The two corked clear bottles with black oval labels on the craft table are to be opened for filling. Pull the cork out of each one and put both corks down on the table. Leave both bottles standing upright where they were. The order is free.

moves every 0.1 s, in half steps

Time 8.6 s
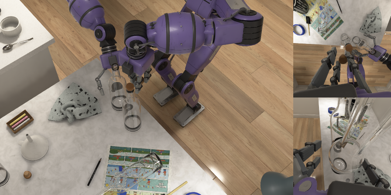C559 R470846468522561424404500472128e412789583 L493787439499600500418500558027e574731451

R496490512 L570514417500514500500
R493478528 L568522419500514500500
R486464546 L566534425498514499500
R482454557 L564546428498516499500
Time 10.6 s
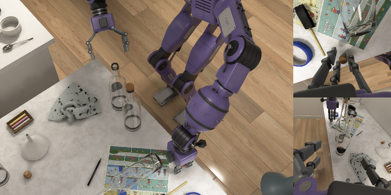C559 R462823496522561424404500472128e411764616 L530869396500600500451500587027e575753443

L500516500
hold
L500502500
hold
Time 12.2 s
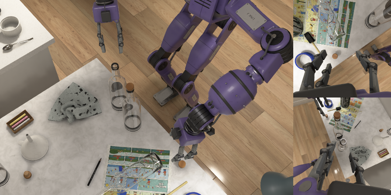C559 R466793484510587451401505490052e417736587 L527845405474597502473491596092e605752450

R530462429532514502500e552454375 L488450534503524528500
R531474420532514502500 L488450534502524530500
R532484413530514504500 L489452535500524528500
R535496410529514503500 L487454536501524527500
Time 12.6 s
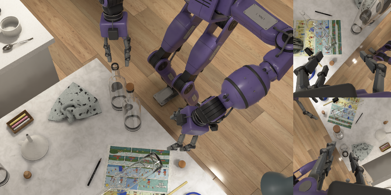C559 R474786465503597476400504503052e431729558 L524833414453588509496487599113e618759456

R534504407526514503500 L484460533503522528500
R533508408524514502500e604510381 L482466532503522528500
R531508414523512503500 L479472532501524527500
R525506431517510504500 L475480531500524528500
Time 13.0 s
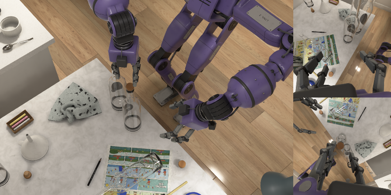C559 R482787446501600497401501512052e454732531 L520826421439576520517488598113e624765459

R516506451512508502500 L472488531502522530500
R506502474504504501500 L469494532502522530500e498522496
L465500531501524527500
L463508529500524526500e486536486
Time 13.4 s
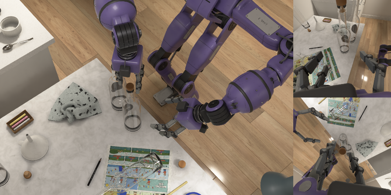C559 R484788441500600501401500515052e466736523 L512825428428562532536493593113e624770458

Re496500502 L463514527500522526500e487558487
Re499498502 L468516520501518524500e488568490
L473514517501514518500e487566494
R500500500 L484508510e496540499
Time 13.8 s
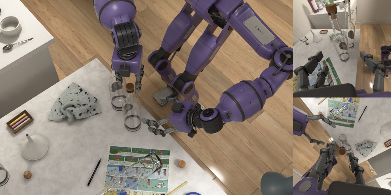C559 R484787441500600500401500515052e465735523 L506828432424550542549500587112e620783456

Le500510500
L502502501500500500500
hold
hold
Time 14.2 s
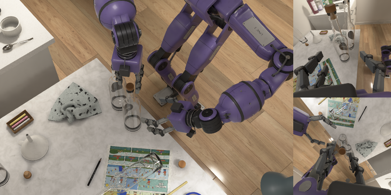C559 R483788441500600500401500515052e465736523 L506828433424550542549500587113e620785455

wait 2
R500500500 L501500498
hold
L501500498
hold
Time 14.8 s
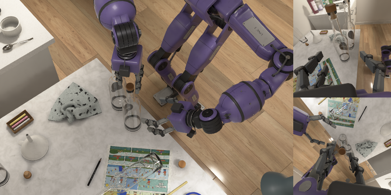C559 R483788441500600500401500515052e465736523 L506828432424550542549500587113e620785455

hold
L480514512e491526498
L459528526e482536493
L438538535e470534486
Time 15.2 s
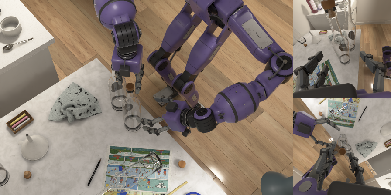C559 R483788441500600500401500515052e465735523 L500833436424550542549500587113e618789455

L430544539500500500480e464528481
L430542539e461530481
L438538535
L449532528
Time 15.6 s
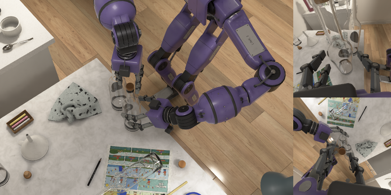C559 R483788441500600500401500515052e465735523 L485841444424550543549500587092e609797451

L461526523
L479514514
hold
hold
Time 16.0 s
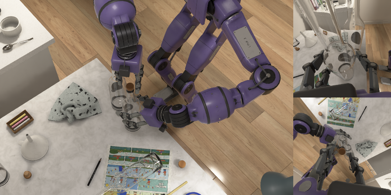C559 R483788441500600500401500515052e465735523 L481844446424550542549500587093e606800450

L501500498500498500460
L500500500500500500460
L500500500500500500460
hold
